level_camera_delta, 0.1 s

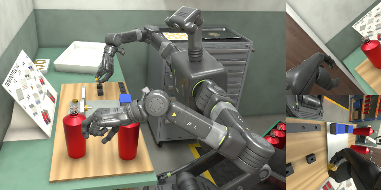R -206 639 1392, -67 74 -8, 49 35 -80, 17, tips 15 30 124, 24 63 126, 6 62 125, -10 43 56, -22 42 51. L -118 523 717, -42 91 -1, 91 42 2, 40, tips 15 -19 124, 24 -75 126, 7 -74 125, -10 -40 66, -21 -39 59. Base. Camera 762, 2 46 89, 100 -5 0

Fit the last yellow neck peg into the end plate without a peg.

R503500473496500519485t503524491i497486495m500489495r500500500l501500500 L500500500t500500500i500500499m500500500r500500499l501500500 B500500500
